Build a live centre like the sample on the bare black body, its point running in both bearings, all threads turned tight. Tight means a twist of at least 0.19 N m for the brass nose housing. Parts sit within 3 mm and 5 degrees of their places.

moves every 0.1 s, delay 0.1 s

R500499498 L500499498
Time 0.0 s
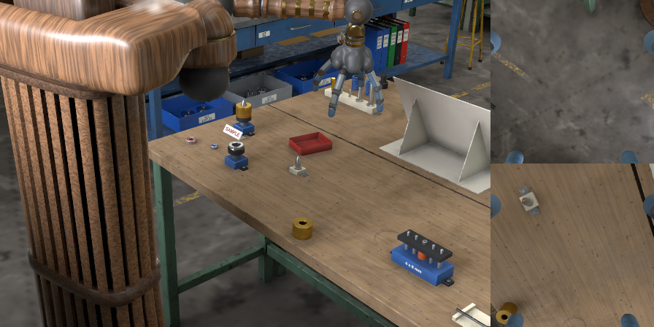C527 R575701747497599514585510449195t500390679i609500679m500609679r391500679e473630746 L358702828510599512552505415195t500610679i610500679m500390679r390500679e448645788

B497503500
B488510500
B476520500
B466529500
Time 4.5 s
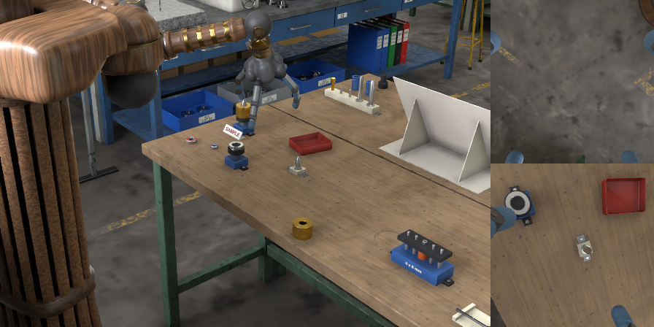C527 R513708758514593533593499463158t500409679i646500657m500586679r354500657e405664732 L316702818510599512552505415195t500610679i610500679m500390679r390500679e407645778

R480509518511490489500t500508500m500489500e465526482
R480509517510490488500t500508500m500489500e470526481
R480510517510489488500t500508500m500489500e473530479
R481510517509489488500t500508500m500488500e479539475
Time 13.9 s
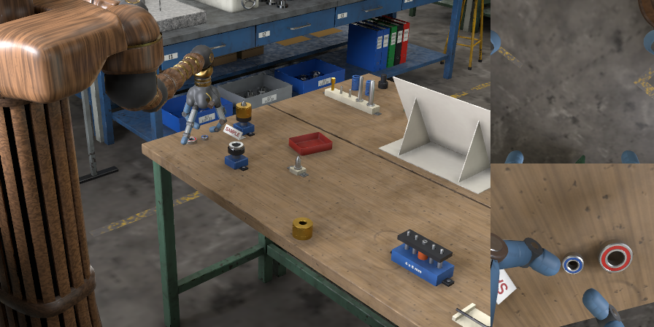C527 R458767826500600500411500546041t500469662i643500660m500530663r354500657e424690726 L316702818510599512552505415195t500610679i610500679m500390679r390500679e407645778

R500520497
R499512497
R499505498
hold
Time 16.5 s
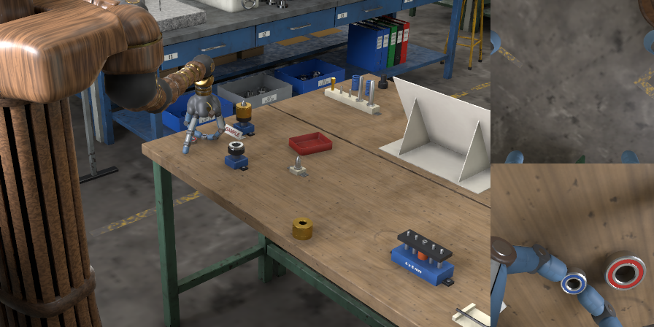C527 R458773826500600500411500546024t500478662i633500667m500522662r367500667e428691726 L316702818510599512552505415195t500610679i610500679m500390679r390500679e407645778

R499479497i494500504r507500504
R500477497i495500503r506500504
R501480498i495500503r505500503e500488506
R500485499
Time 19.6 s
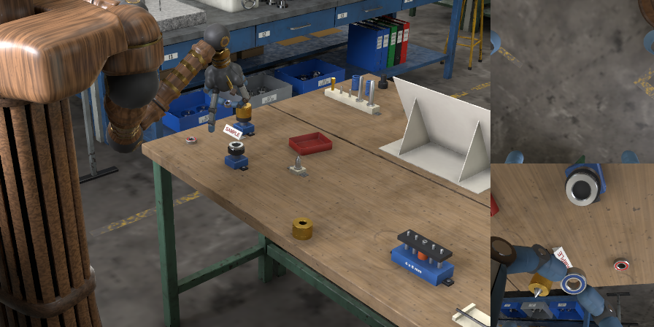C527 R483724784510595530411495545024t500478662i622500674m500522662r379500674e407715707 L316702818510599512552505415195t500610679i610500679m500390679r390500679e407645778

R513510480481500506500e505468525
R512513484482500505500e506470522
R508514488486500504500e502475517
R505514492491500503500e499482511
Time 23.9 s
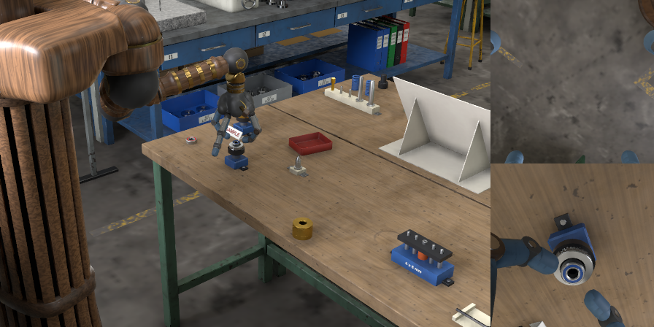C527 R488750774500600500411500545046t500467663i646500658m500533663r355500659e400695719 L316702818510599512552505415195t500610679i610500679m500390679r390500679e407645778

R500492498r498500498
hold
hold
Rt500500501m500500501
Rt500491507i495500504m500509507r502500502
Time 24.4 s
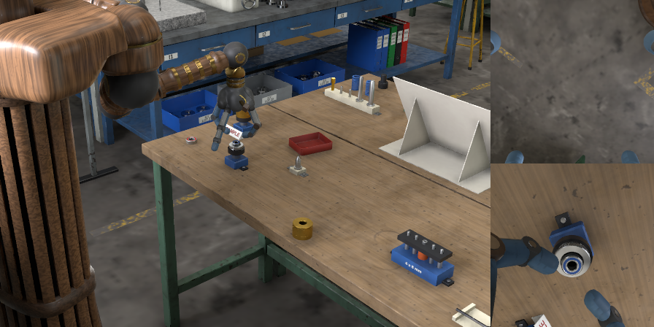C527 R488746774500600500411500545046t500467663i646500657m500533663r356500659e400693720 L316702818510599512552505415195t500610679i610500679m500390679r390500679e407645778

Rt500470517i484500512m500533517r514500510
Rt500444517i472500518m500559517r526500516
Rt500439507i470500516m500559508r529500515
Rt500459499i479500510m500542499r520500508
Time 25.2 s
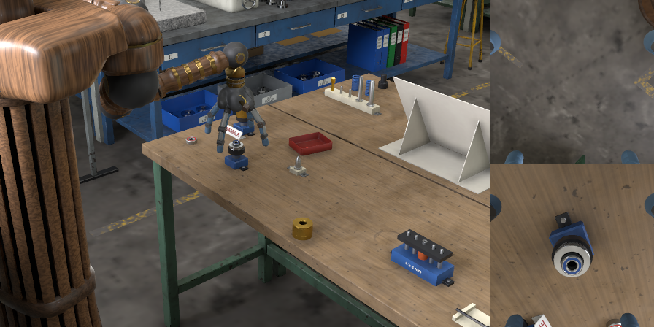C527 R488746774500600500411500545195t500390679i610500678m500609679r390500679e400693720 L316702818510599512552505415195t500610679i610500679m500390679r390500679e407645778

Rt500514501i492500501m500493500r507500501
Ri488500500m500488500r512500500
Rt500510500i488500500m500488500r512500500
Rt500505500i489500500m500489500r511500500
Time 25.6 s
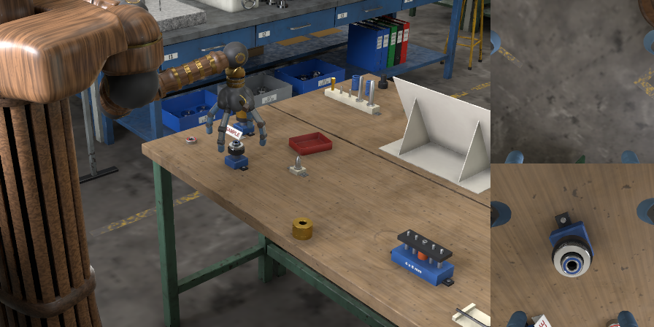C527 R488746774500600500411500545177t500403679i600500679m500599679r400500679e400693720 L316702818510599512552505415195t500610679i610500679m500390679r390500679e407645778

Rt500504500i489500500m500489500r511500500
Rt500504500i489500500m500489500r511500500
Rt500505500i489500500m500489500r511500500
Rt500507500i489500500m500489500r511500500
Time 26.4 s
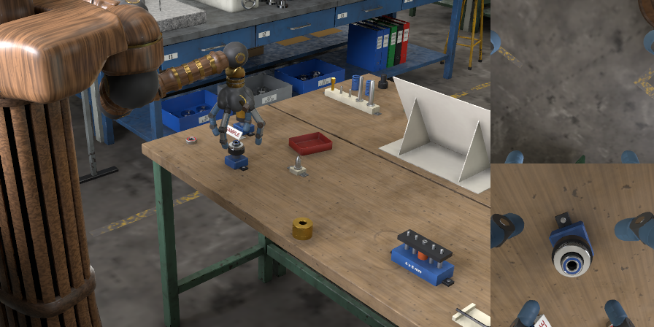C527 R488746774500600500411500545133t500419679i573500679m500572679r427500679e400693720 L316702818510599512552505415195t500610679i610500679m500390679r390500679e407645778

Rt500509500i488500500m500488500r512500500
Rt500509500i488500500m500488500r512500500
Rt500511500i488500500m500488500r512500500
Rt500512500i487500500m500487500r513500500
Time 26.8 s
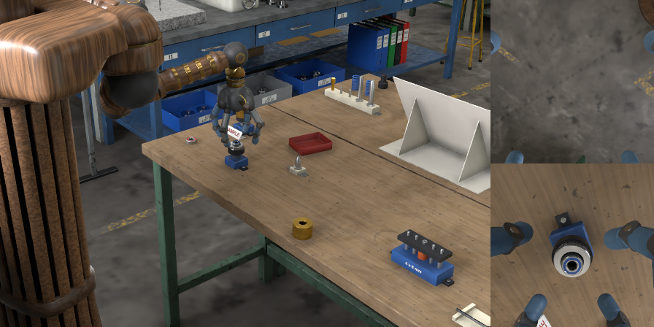C527 R488746774500600500411500545107t500431679i558500679m500557679r442500679e400693720 L316702818510599512552505415195t500610679i610500679m500390679r390500679e407645778

Rt500512500i487500500m500487500r513500500
Rt500513500i487500500m500487500r513500500
Rt500513500i487500500m500487500r513500500
Rt500514500i487500500m500487500r513500500
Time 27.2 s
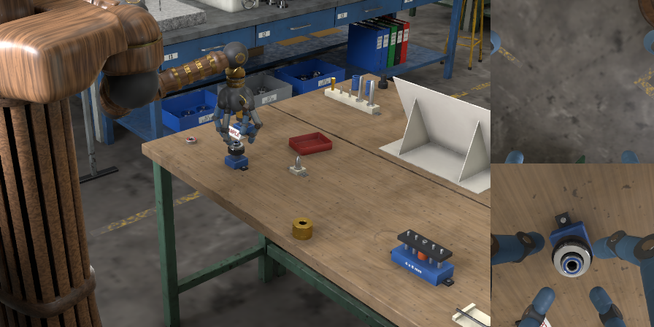C527 R488746774500600500411500545075t500447679i543500679m500542679r457500679e400693720 L316702818510599512552505415195t500610679i610500679m500390679r390500679e407645778

Rt500514499i487500499m500487499r513500499
Rt500514499i487500499m500487499r513500499
Rt500513500i487500500m500487500r513500500
Rt500512500i488500500m500488500r512500500
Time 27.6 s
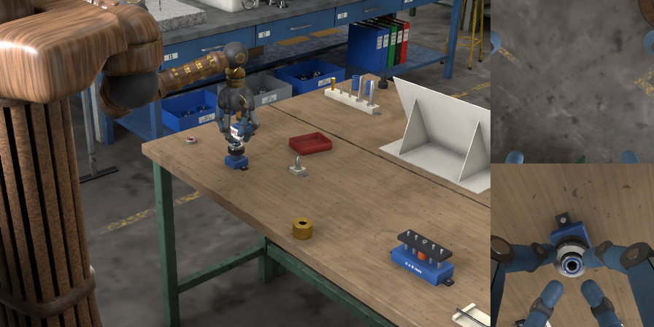C527 R488746774500600500411500545041t500465679i527500679m500526679r473500679e400693720 L316702818510599512552505415195t500610679i610500679m500390679r390500679e407645778

Rt500512500i494500500m500494500r506500500
Rt500510500i497500499m500497499r503500499
Rt500510495i484500492m500484492r516500492
Rt500502500i498500500m500498500r502500500
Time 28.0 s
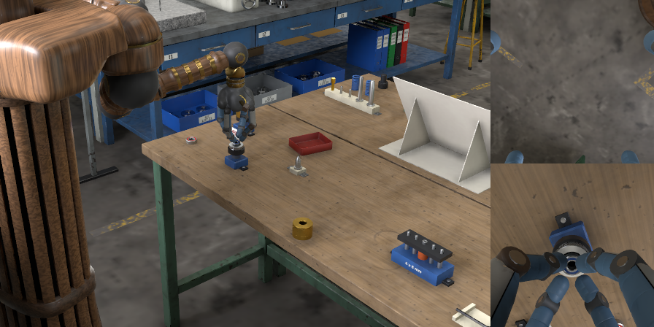C527 R488746774500600500411500545018t500480679i518500679m500518679r482500679e400693720 L316702818510599512552505415195t500610679i610500679m500390679r390500679e407645778

Rt500503499i496500498m500496498r504500498
Rt500512494i485501490m500485490r515500490
Rt500501501i503500502m500504502r497500502
Rt500501500i498501499m500498499r502501499
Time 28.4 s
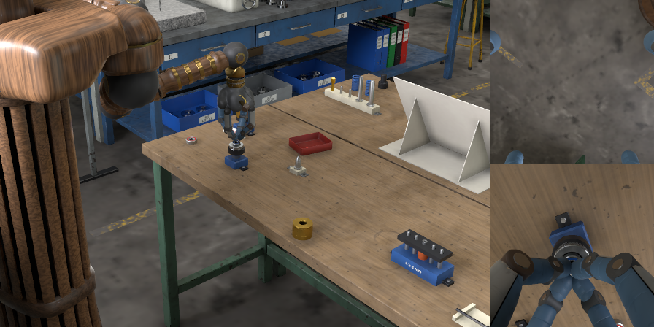C527 R488746774500600500411500545004t500487676i510499675m500510675r490499675e400693720 L316702818510599512552505415195t500610679i610500679m500390679r390500679e407645778

R500502499t500496502i506501503m500506503r494501503e502497502
R500506499t500498501r496500502
R500509499
R500510498t500500501
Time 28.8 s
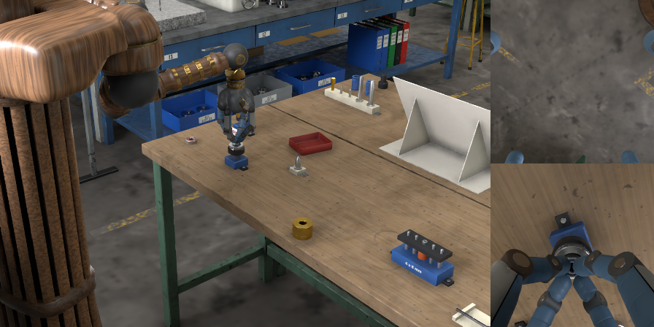C527 R488748774500600500411500545013t500483678i516500678m500516678r485500678e400693720 L316702818510599512552505415195t500610679i610500679m500390679r390500679e407645778

R500509498r499500501
R501513498
R501516498i500500501m499502502
R501519498r498502502
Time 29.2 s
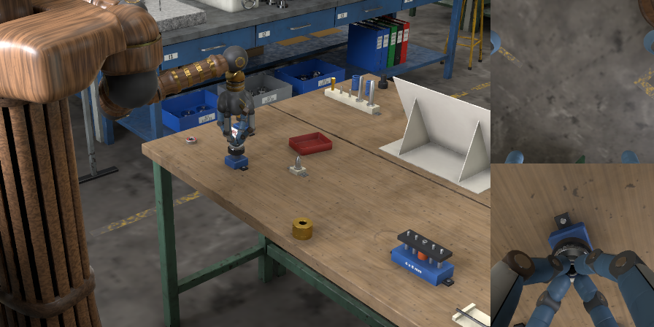C527 R488750774500600501411500545013t500484679i517500678m500516678r484499678e400694720 L316702817510599512552505415195t500610679i610500679m500390679r390500679e407645778

R501516498r498501502
Rr497502502
Ri500500502m499502502
hold
Rt500497500i502500502m499504501r495502502
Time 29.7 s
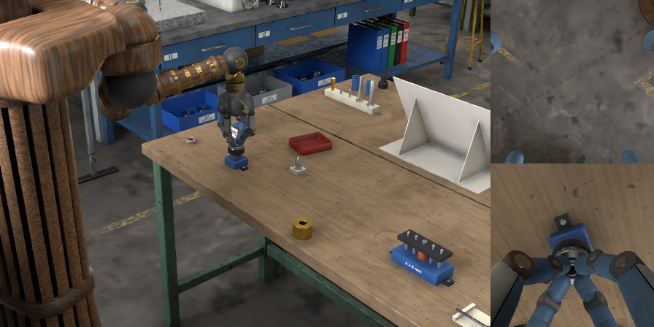C527 R488750774500600501411500545012t500484679i517500678m500516678r484499678e401695719 L316702817510599512552505415195t500610679i610500679m500390679r390500679e407646777

R501509498t500491500i509500502m499511501r489502502
R501498498t500484500i517500502m499519501r481502502e499496502
R503480498502501499500t500483501i520499502m500519501r480502502e497490504
R505459497505502497500t500491501m500511501r486500501e493481507
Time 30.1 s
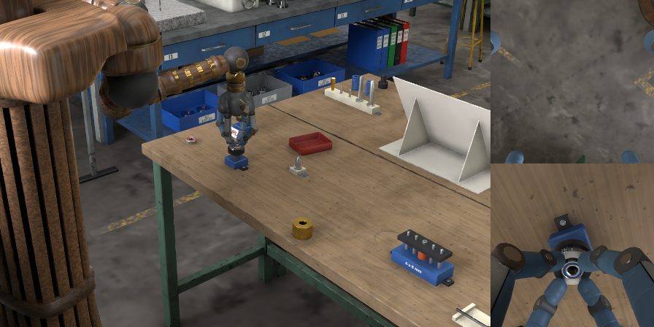C527 R488750774500600500411500546036t500472678i526500679m499528679r472501679e400694720 L317702818510599511552505415195t500610679i610500679m500390679r390500679e407646777

R509453494510503496500t500500501i502500500m501500500r499499500e487472509
R514462491514505495500t500504500i497500500m501496500r505499499e486478505
R521472490515507494500i496500499r506499499e492491501
R527479490515509493500i497500499e498499500
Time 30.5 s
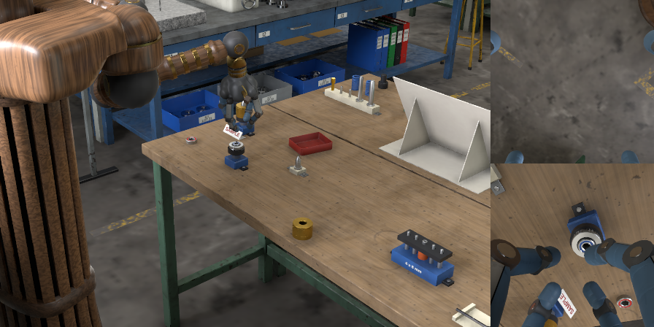C527 R493732773507598517414498551043t500469679i532500679m500532679r468501679e395685722 L316701818510599512552505415195t500610679i610500679m500390679r390500679e407645778

R535484489513512495500m500499500e508498504
R543486488509514498500e521495509
R549493486505516500500e531491513
R552501485503517501500e537492513
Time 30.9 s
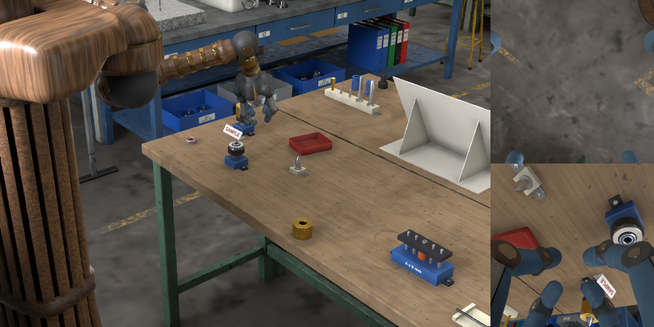C527 R510725769517594530425492565041t500470679i530500679m500530679r470500679e398684724 L316702818510599512552505415195t500610679i610500679m500390679r390500679e407645778

R549509486499516503500e542494512
R544515489494514506500e548493511
R536520491490511509500e550492509
R528523493488509510500e549494506
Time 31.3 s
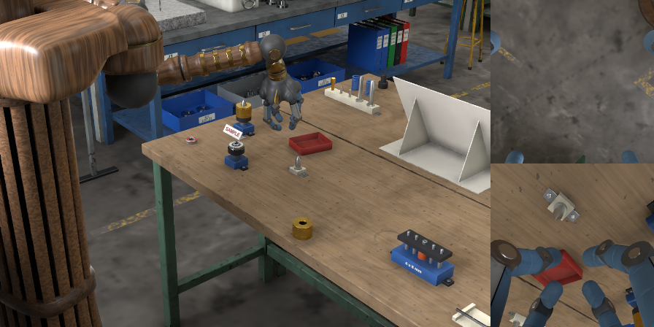C527 R531730764516596521442491581041t500470679i530500679m500530679r470500679e416680729 L316702818510599512552505415195t500610679i610500679m500390679r390500679e407645778

R522528494487507510500e546498502
R518532495488505509500e546502499
R512531496491503507500e535504497
R506525497496502504500
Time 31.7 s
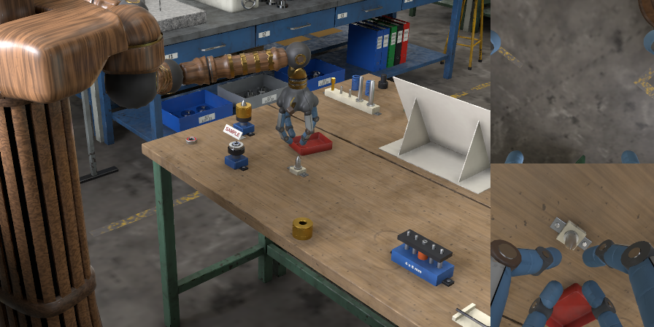C527 R539743761502600502451499587041t500470679i530500679m500530679r470500679e436678731 L316702818510599512552505415195t500610679i610500679m500390679r390500679e407645778

R501514499
R499505499
hold
hold
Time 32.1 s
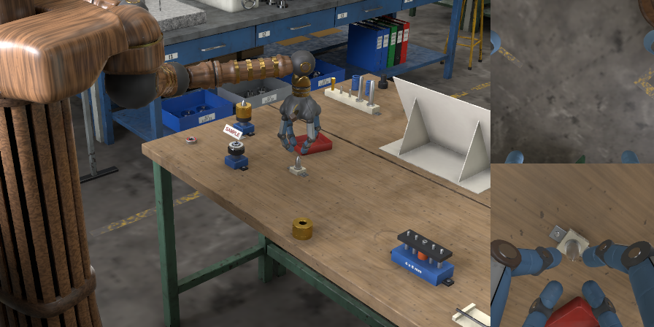C527 R540749761500600500452500588041t500470679i530500679m500530679r470500679e440680730 L316702818510599512552505415195t500610679i610500679m500390679r390500679e407645778

R501507499
R501517499
R500526499500500500500
R500530499e505512494
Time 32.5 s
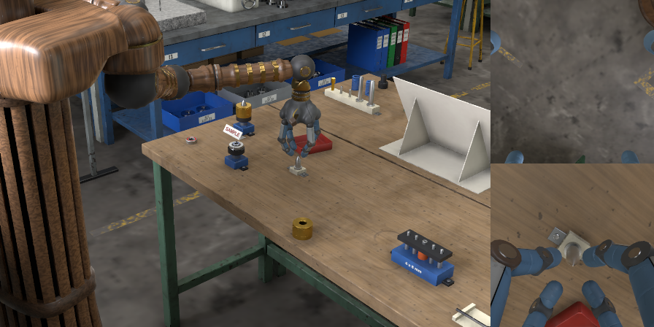C527 R540754761500600500452500587041t500470679i530500679m500530679r470500679e441682729 L316702818510599512552505415195t500610679i610500679m500390679r390500679e407645778

R500526498e505510495
R500518499e504507496
R500509498
hold
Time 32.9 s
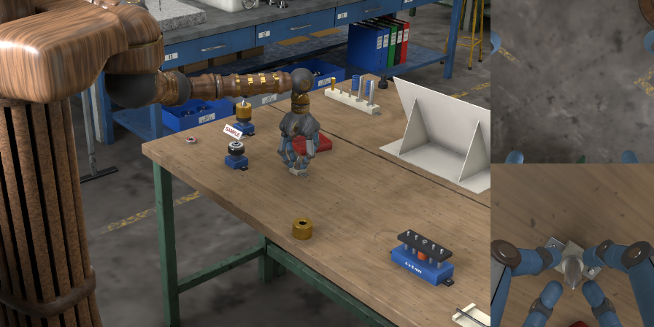C527 R540764761500600500452500588041t500470679i530500679m500530679r470500679e441687727 L316702818510599512552505415195t500610679i610500679m500390679r390500679e407645778

hold
hold
Rt500505500i495500500m500494500r505500500
hold
Rt500505500i495500500m500494500r505500500
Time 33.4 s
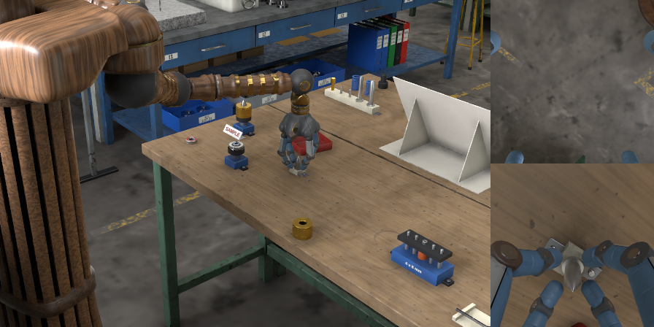C527 R540764761500600500452500588036t500472679i528500679m500528679r472500679e441687727 L316702818510599512552505415195t500610679i610500679m500390679r390500679e407645778

Rt500505500i495500500m500494499r505500500
Rt500505500i495500500m500494500r505500500
Rt500505500i495500500m500494500r505500500
Rt500505500i495500500m500494500r505500500
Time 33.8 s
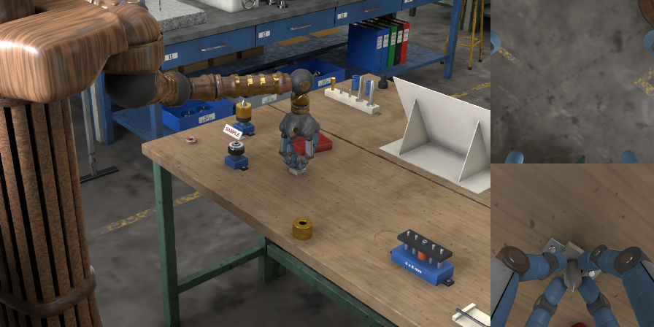C527 R540764761500600500452500588022t500479679i522500679m500521679r478500679e441687727 L316702818510599512552505415195t500610679i610500679m500390679r390500679e407645778

Rt500505500i495500500m500494500r505500500
Rt500506500i494500500m500498500r506500500
Rt500500499i499500500m500499499r506500500
Rt500505497i494500497m500492496r506500497
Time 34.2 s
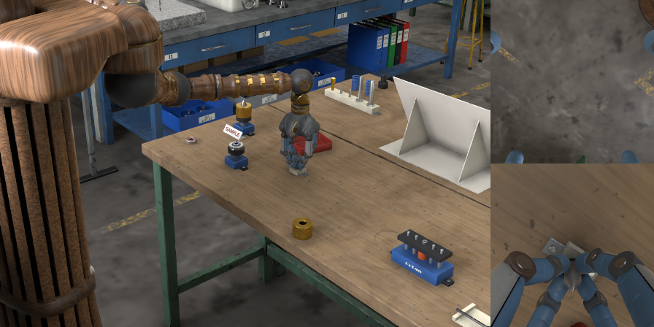C527 R540764761500600500452500588016t500483680i518500680m500518681r483500680e441687727 L316702818510599512552505415195t500610679i610500679m500390679r390500679e407645778

Rt500513493i483500490m500480489r516500490
Rt500517491i477500486m500475486r521500486
Rr520500487
hold
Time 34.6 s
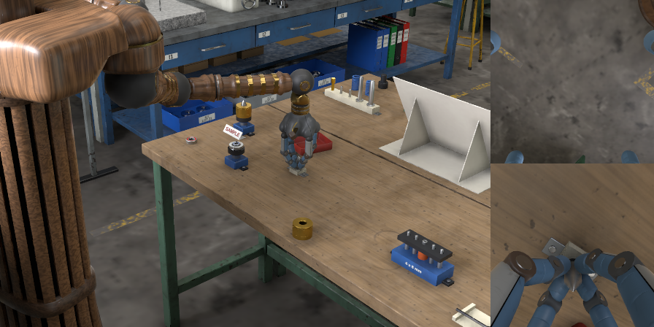C527 R540765761500600500452500588013t500484679i517500679m500516680r485500679e441687727 L316702818510599512552505415195t500610679i610500679m500390679r390500679e407645778

hold
R500496499
R500491499
R500485499
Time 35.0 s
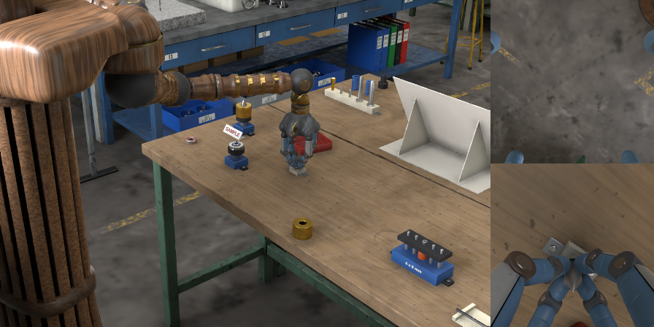C527 R540764761500600500452500588013t500484679i517500679m500516680r485500679e441687727 L316702818510599512552505415195t500610679i610500679m500390679r390500679e407645778

R500481498
R500475498t500516491i477501486m500476485r521500487
R500472499t500518490i474501484m500473483r523499485e502487505
R500476499t500520488i471501481m500470480r526499482e503487505
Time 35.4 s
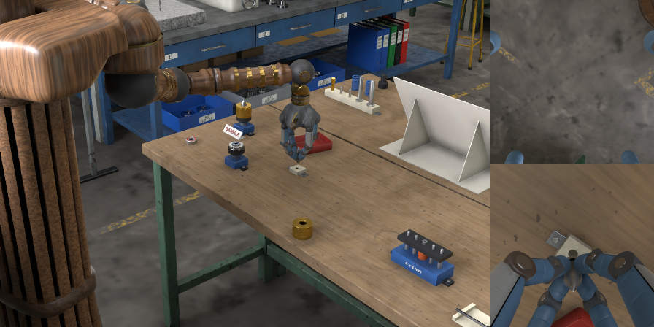C527 R540755761500600500452500588013t500484679i517500679m500516680r485500679e440684728 L316702818510599512552505415195t500610679i610500679m500390679r390500679e407645778

R500484498t500521487i470500480m500469479r527499481e504491503
R500491499
hold
hold
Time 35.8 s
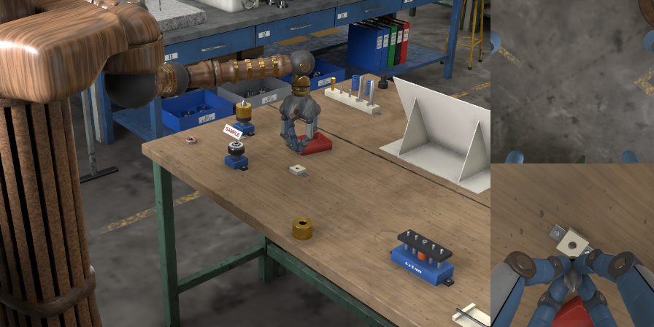C527 R540749761500600500452500588012t500484679i517500679m500516679r485500678e440680730 L316702818510599512552505415195t500610679i610500679m500390679r390500679e407645778

hold
R499490498501500499500
R497479499502500498500
R492467500506500495500
R486462500510500492500e468492504
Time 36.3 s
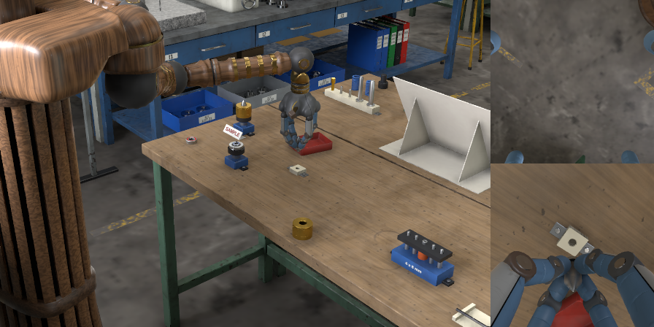C527 R540745761502600501452500588012t500484679i517500679m500516679r485500678e438679730 L316702818510599512552505415195t500610679i610500679m500390679r390500679e407645778

R479464501513500491500e458494502
R474469503514500491500e454498498
R467473505513500492500e452500495
R460475507511500495500e452499493
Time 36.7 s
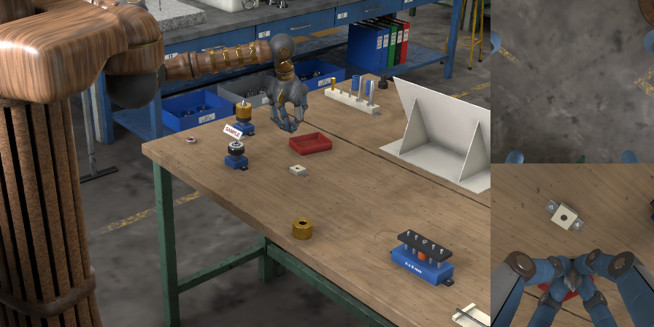C527 R531730763515597520451490587012t500484679i517500679m500516679r485500678e420677731 L316702818510599512552505415195t500610679i610500679m500390679r390500679e407645778

R455480509507500499500e456497492
R452486511502499502500e462494492
R451493512498499504500e468492493
R452498511495499506500e474492494
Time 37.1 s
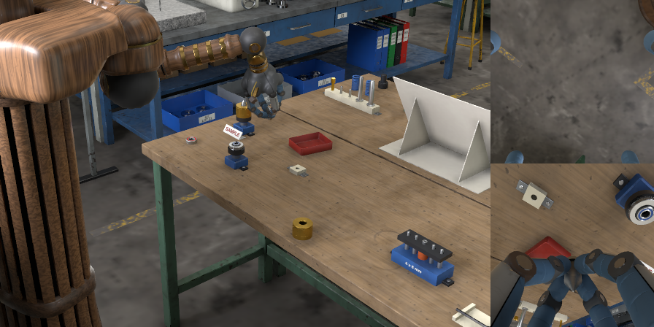C527 R512721768518593531450482585012t500484679i517500679m500516679r485500678e399676727 L316702818510599512552505415195t500610679i610500679m500390679r390500679e407645778

R459503510490500508500e487491498
R469506509486500509500e501490503
R478510507484500509500e512491507
R484512504485500507500e514494507
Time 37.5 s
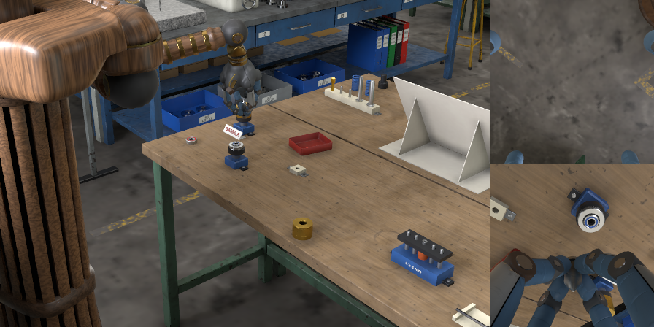C527 R494722773509598518451489587012t500484679i517500679m500516679r485500678e391672726 L316702818510599512552505415195t500610679i610500679m500390679r390500679e407645778

R489512502489500505500
R493511501494499503500
R497507499497499502500
hold
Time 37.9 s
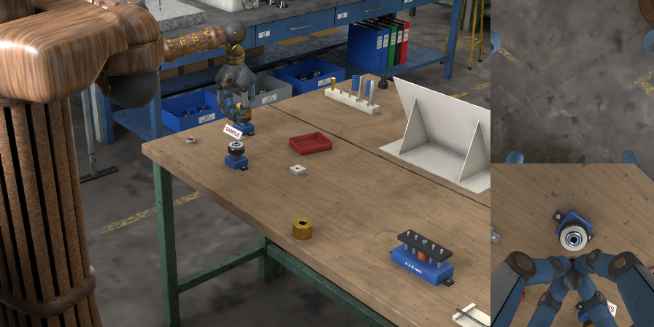C527 R488728774501600501452500588012t500484679i517500679m500516679r485500678e395671727 L316702818510599512552505415195t500610679i610500679m500390679r390500679e407645778

hold
hold
R500508499
R500519499
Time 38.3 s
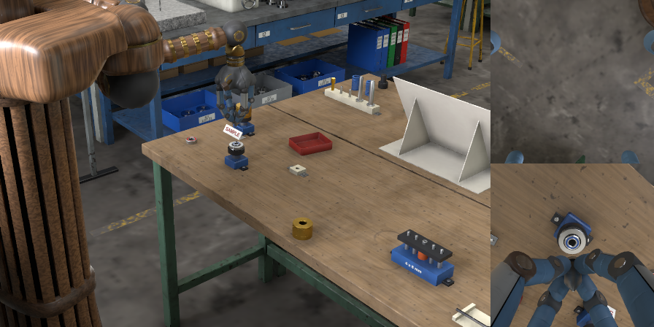C527 R488729774500600500451500587012t500484679i517500679m500516679r485500678e395671727 L316702818510599512552505415195t500610679i610500679m500390679r390500679e407645778

R501528499
R501530499501500500500e504514497
R501525498e503509498
R500517498
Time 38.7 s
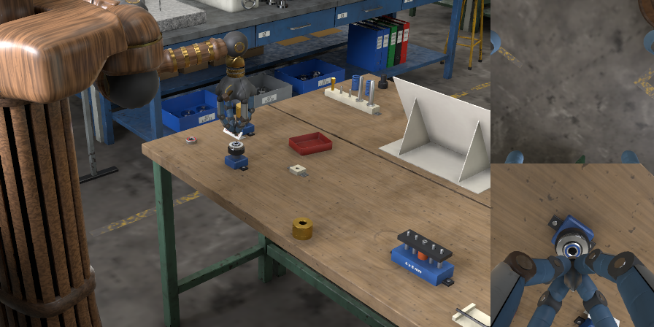C527 R488738774500600499451501587012t500484679i517500679m500516679r485500678e396677726 L316702818510599512552505415195t500610679i610500679m500390679r390500679e407645778

R500511498
R500508499
R500507499
R500507499
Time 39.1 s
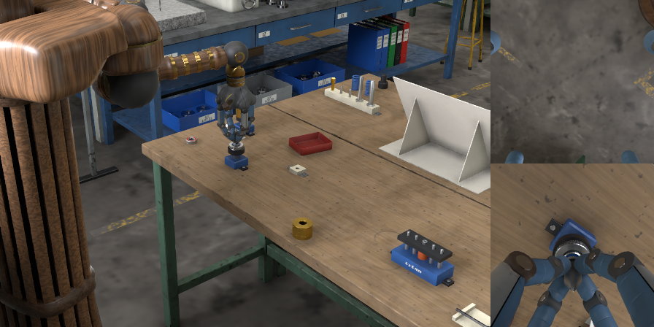C527 R488746774500600500451500587012t500484679i517500679m500516679r485500678e396680725 L316702818510599512552505415195t500610679i610500679m500390679r390500679e407645778

R500505499
Rt501520487i470501480m500470480
hold
hold
R500501499t500511494i484501491m500484491r514500492
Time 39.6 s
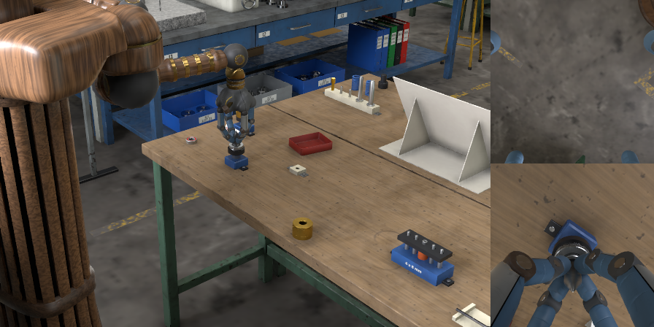C527 R488748774500600500451500587012t500484679i517500679m500516679r485500678e396681724 L316702818510599512552505415195t500610679i610500679m500390679r390500679e407645778

R500500499t500500501i499500500m500499500r501500500
Rt500499500i501500500m500501500r499500500
R500500499t500499500i501500500m500501500r499500500
Rt500499499i501500499m500502499r498500499
Rt500498499i502500499m500503499r498500499
Rt500492499i508501499m500510499r491500499
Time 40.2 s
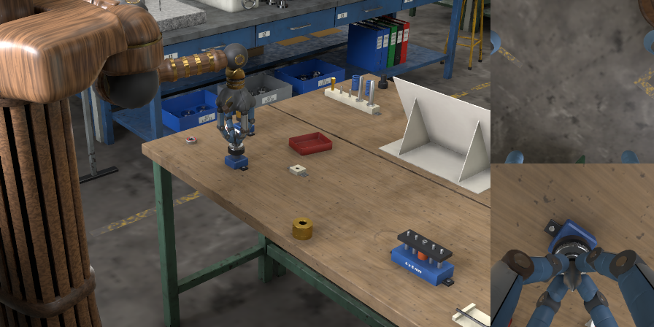C527 R488748774500600500451500587017t500481680i519499679m500518680r482500679e396681724 L316702818510599512552505415195t500610679i610500679m500390679r390500679e407645778

Rt500490499i509501500m500509500r491500500
R501499498t500494500i506500500m500506500r493500501
Rt500499500i502500500
hold
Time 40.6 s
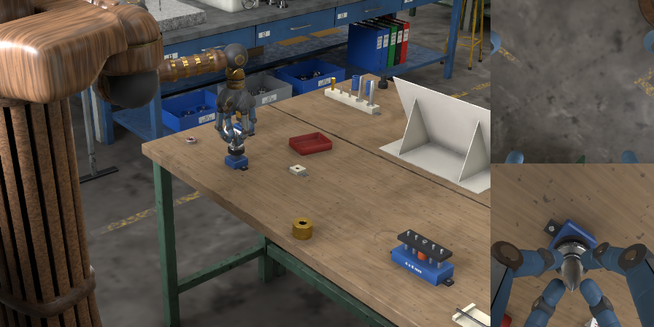C527 R488748774500600500451500587035t500472678i527500679m500526679r474500678e396681724 L316702818510599512552505415195t500610679i610500679m500390679r390500679e407645778

hold
R500488498t500494500i506500500m500507500r493500500
R500476499t500488500i512500500m500512500r488500500
R498464500503500499500t500489500m500512500r488500500e497483505
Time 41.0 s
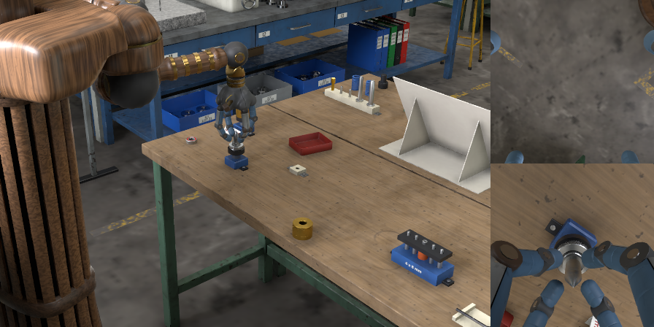C527 R488744774500600500451500587041t500470679i530500678m500530678r470500679e396680725 L316702818510599512552505415195t500610679i610500679m500390679r390500679e407645778

R496458501506500498500t500493500e492480504
R491463506511500496500e482486498
R487476510515500495500e474495491
R483485513518500495500i501500500
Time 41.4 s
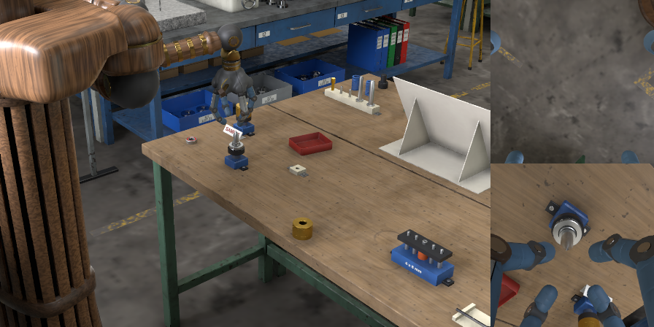C527 R486729777505599513451491587060t500460679i539500678m500540679r461500679e390673725 L316702818510599512552505415195t500610679i610500679m500390679r390500679e407645778

R480488516518500495500
R475492523516500496500
R469494531514500499500e475500486
R465500536509500501500e481496490
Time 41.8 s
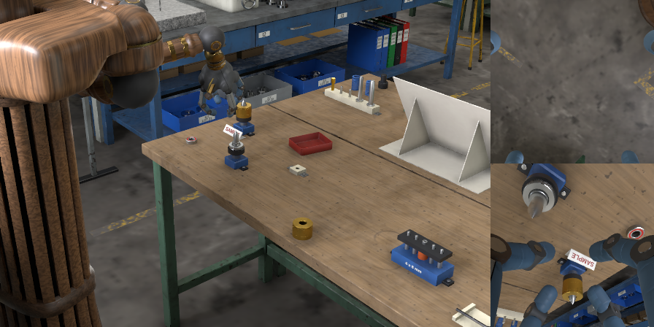C527 R476725787511592537450473582060t500460679i540500679m500540679r460500679e377675718 L316702818510599512552505415195t500610679i610500679m500390679r390500679e407645778

R463506538504499502500e490496495
R464513537500499503500e496498498
R466519535497499503500e503498503
R471523530490500504500
